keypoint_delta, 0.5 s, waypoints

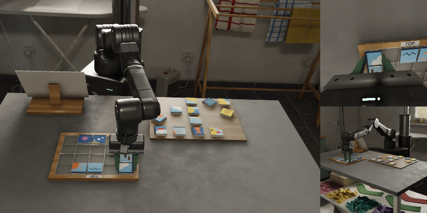R -60 835 894, 0 100 0, -100 0 -6, 47. Base. Camera 862, 4 55 84, 100 -6 0

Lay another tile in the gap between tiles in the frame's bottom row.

R499492500516499501486499499 B500501500
